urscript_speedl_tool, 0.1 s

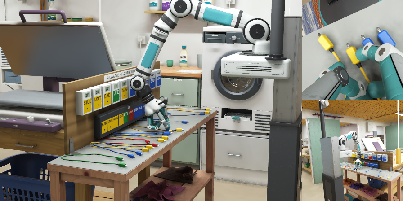R 72 538 2238, 53 85 -8, -84 53 13, 39, tips 0 28 100, 19 -6 146, 16 22 108, -16 22 108, -19 -6 147. Base. Camera 562, 0 18 98, 100 0 0

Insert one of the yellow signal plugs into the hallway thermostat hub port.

speedl(in_tool([-0.001, 0.027, 0.036, 0.00, 0.00, 0.00]), a=5)
rq_move(193)
set_thumb([0.000, 0.000, 0.000])
set_index([0.000, 0.000, 0.000])
set_middle([0.000, 0.000, 0.000])
set_ring([0.000, 0.000, 0.000])
set_little([0.000, 0.000, 0.000])
set_base([0.000, 0.000, 0.00])
